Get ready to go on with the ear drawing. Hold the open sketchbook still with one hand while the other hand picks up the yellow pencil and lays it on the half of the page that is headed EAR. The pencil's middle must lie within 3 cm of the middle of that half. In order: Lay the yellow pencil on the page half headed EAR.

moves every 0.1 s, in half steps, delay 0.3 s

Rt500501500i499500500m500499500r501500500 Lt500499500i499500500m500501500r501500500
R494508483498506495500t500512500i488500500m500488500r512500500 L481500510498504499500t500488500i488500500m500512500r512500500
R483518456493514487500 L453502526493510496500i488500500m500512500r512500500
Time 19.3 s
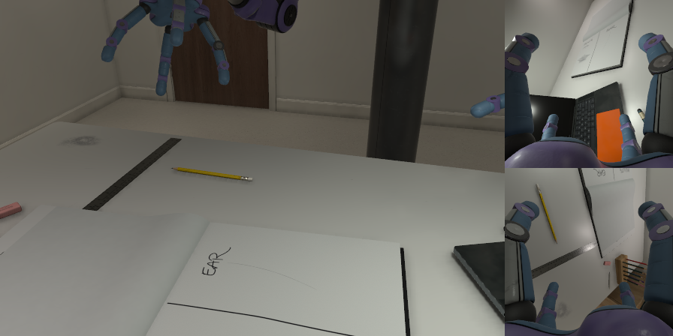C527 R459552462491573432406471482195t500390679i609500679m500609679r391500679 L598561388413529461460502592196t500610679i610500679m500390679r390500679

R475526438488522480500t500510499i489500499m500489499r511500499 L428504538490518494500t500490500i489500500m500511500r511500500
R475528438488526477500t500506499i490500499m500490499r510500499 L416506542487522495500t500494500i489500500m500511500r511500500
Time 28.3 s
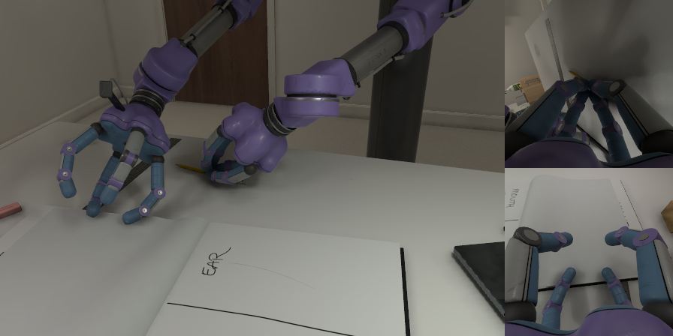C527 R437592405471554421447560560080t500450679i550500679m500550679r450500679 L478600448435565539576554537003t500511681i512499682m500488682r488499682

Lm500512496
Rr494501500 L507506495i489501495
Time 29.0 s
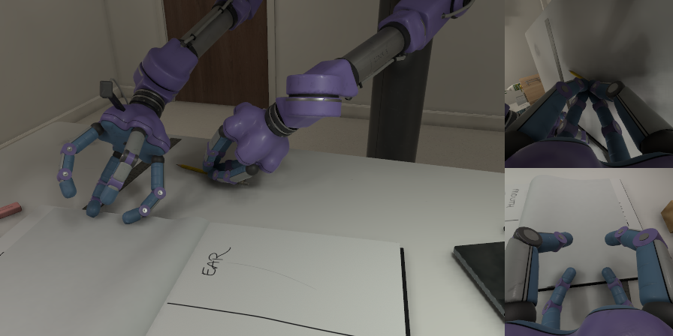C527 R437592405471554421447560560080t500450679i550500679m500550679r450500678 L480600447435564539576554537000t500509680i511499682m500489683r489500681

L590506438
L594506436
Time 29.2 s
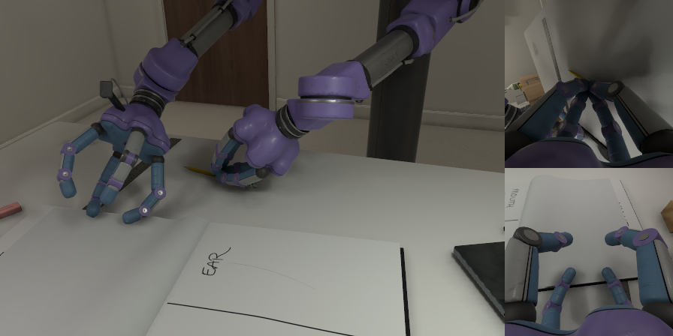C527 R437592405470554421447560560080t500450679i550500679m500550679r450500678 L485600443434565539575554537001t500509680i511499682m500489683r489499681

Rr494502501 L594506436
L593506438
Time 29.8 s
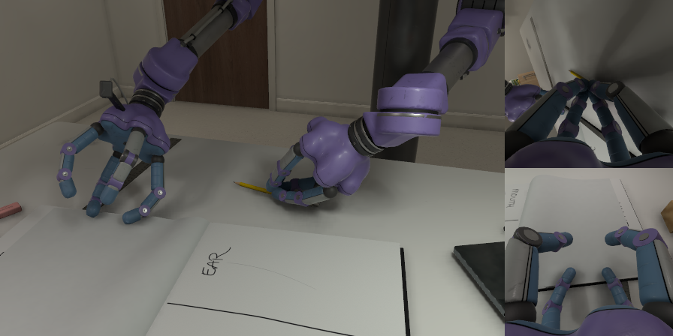C527 R437592405471554421447560560080t500450679i550500679m500550679r450500679 L512600424434564539575555537000t500509680i511499682m500489684r489500681

L531506478
Rm497516503 L519504488
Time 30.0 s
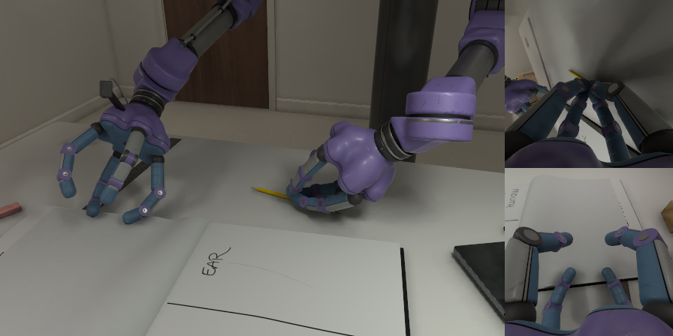C527 R437592405471554421447560560080t500450679i550500679m500550679r450500679 L520600419434564539575555537000t500509680i511499682m500489684r489500681

hold
Rr495502501 L503504499
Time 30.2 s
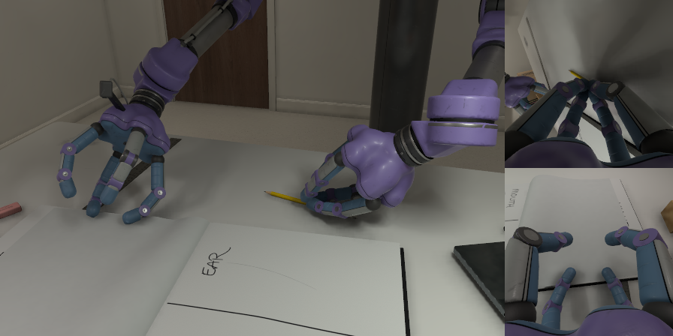C527 R437592405471554421447560560080t500450679i550500679m500550679r450500679 L525599415434564539575554537000t500509680i511499682m500489684r489500681

hold
hold
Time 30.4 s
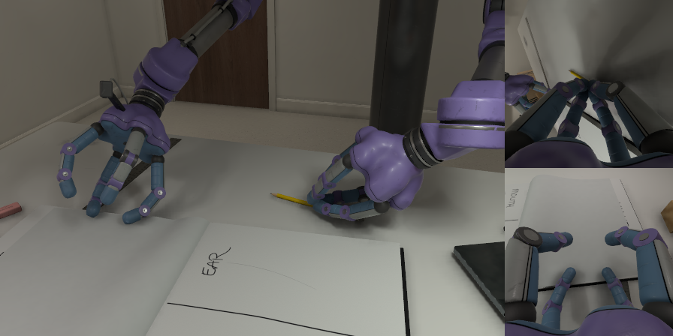C527 R437592405471554421447560560080t500450679i550500679m500550679r450500679 L528599414434564539575554537000t500509680i511499682m500489684r489500681

L498472499500498496500t500498498i493501496m500508495r505500496
L498442499499494493500t500513500i511501499m500485501r487500499
L495424502497488485500t500530500i529500499m500469498r472500500
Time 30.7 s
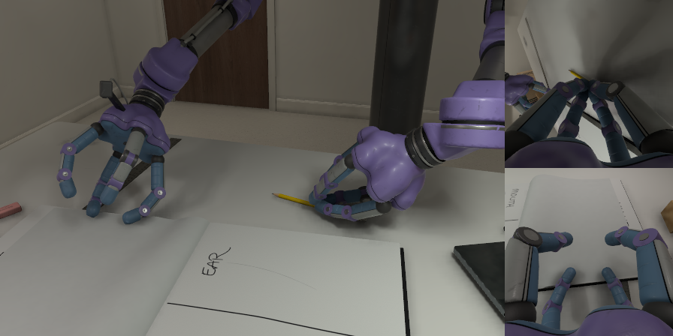C527 R437592405471554421447560560080t500450679i550500679m500550679r450500679 L528599414434564539575554537000t500509680i511499682m500489684r489500681

L495428504497482477500t500538501i533500499m500465498r468500500
L491434504498478476500t500524499i529500498m500470497r471500499
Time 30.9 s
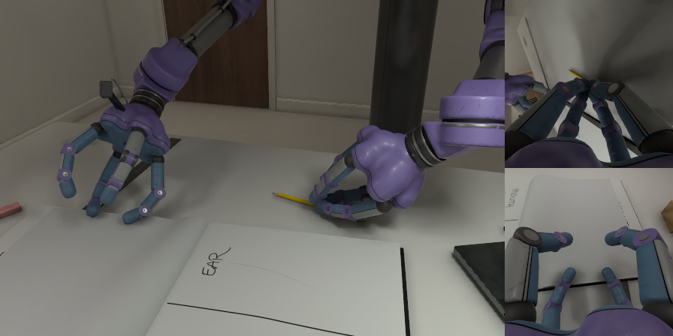C527 R437592405471554421447560560080t500450679i550500679m500550679r450500679 L528598414435565539576553537001t500510680i511500682m500490683r489500681

L494450503498478476500t500512498m500484497r483500499
Rr496502501 L495466502498482476500
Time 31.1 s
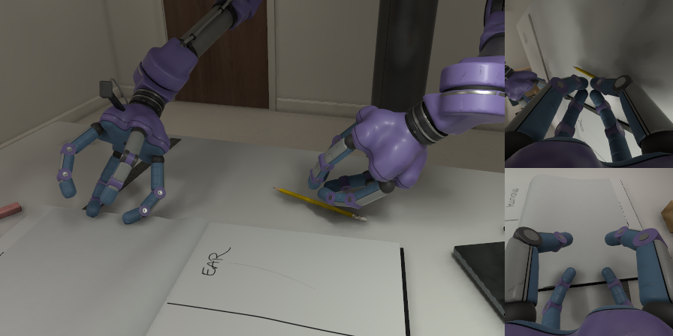C527 R437592405471554421447560560080t500450679i550500679m500550679r450500679 L528590414437569536577550540026t500523680i521500681m500479683r479500680

L495478502497484480500
L496488500500490488500m500499500
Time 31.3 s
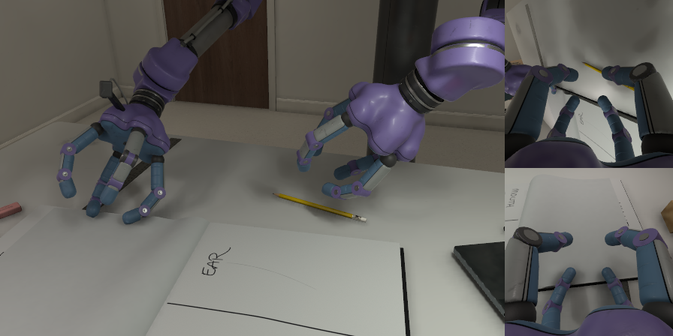C527 R437592405471554421447560560080t500450679i550500679m500550679r450500679 L527583414440575530578544546070t500546681i542500680m500457681r459500679

hold
hold
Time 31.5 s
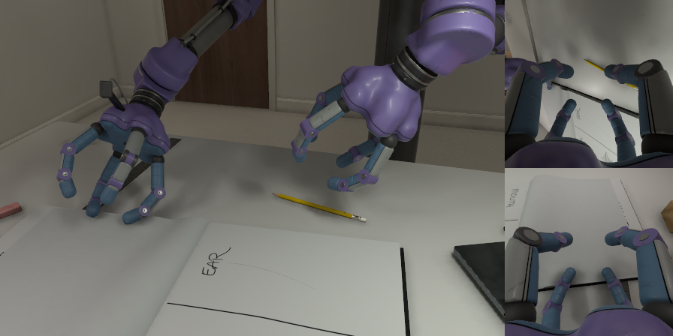C527 R437592405471554421447560560080t500450679i550500679m500550679r450500679 L527579414445580525578537551079t500549679i548500679m500451679r451500679

hold
hold
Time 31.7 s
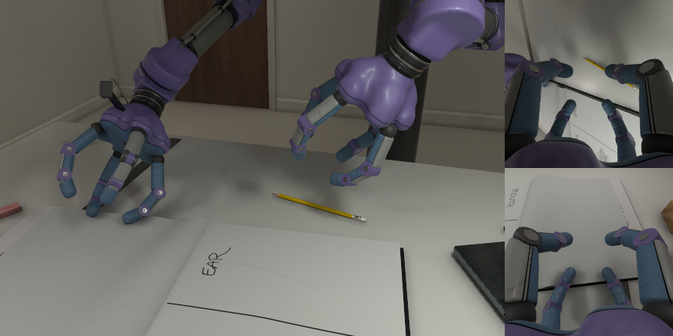C527 R437592405471554421447560560080t500450679i550500679m500550679r450500679 L527578414448583522577534554080t500550679i549500679m500450679r450500679

hold
L498502499
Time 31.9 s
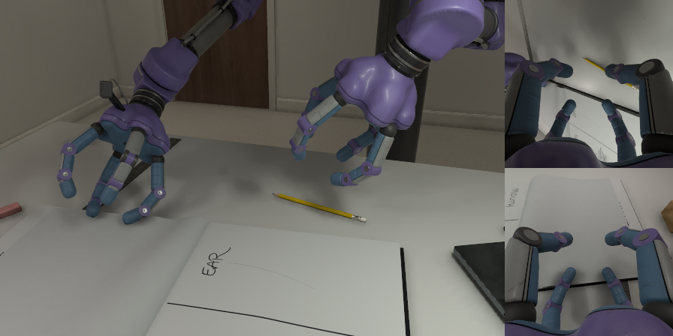C527 R437592405471554421447560560080t500450679i550500679m500550679r450500679 L527578414449583522577533554080t500550679i549500679m500450679r450500679

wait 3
Lt500503501i505500502m500497501r495500501
Lt500517504i521500504m500483504r480500503
Lt500538504i558500500m500462504r442500500
Rm496516502 Lt500549500i574500488m500454500r426500489
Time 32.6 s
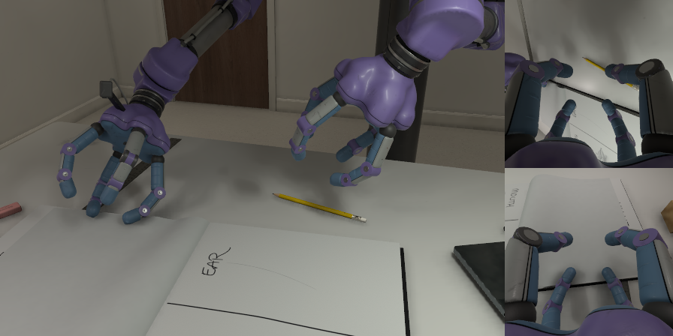C527 R437592405471554421447560560080t500450679i550500679m500550679r450500679 L527578414448583522577534554081t500550679i550500679m500450679r450500679

Lt500539496i564500480m500458496r436500480
Li540500479r460500478
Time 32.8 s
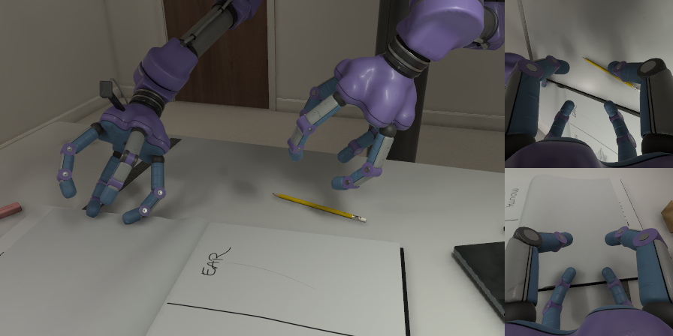C527 R437592405471554421447560560080t500450679i550500679m500550679r450500679 L527578414448583522577534554103t500562682i564500682m500440682r437500682

Lt500509497i521500485
Lr489500491
